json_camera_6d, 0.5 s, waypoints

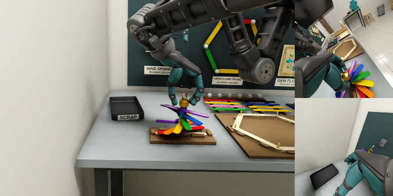R 87 -212 771, -32 95 3, -69 -25 68, 96, tips 15 -12 123, 21 106 124, 4 106 125, -13 107 122. L 99 7 599, -2 95 32, -97 5 -22, 35, tips 15 -22 124, 24 -71 125, 7 -72 125, -10 -40 66. Camera 300, 3 -95 -31
{"right": {"position": [0.087, -0.212, 0.771], "rotation": [-0.655, -0.198, -0.730, -0.687, -0.247, 0.683], "gripper": 0.096, "thumb": [0.015, -0.012, 0.123], "index": [0.021, 0.106, 0.124], "middle": [0.004, 0.106, 0.125], "ring": [-0.013, 0.107, 0.122]}, "left": {"position": [0.099, 0.007, 0.599], "rotation": [0.227, 0.311, -0.923, -0.974, 0.052, -0.222], "gripper": 0.035, "thumb": [0.015, -0.022, 0.124], "index": [0.024, -0.071, 0.125], "middle": [0.007, -0.072, 0.125], "ring": [-0.010, -0.040, 0.066]}}

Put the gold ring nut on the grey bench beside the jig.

{"right": {"position": [0.087, -0.212, 0.771], "rotation": [-0.654, -0.198, -0.730, -0.687, -0.246, 0.683], "gripper": 0.096, "thumb": [0.015, -0.012, 0.123], "index": [0.021, 0.106, 0.124], "middle": [0.004, 0.106, 0.125], "ring": [-0.013, 0.107, 0.122]}, "left": {"position": [0.099, 0.007, 0.598], "rotation": [-0.147, 0.295, -0.944, -0.989, -0.068, 0.132], "gripper": 0.021, "thumb": [0.015, -0.029, 0.124], "index": [0.024, -0.067, 0.125], "middle": [0.007, -0.064, 0.125], "ring": [-0.010, -0.040, 0.065]}}
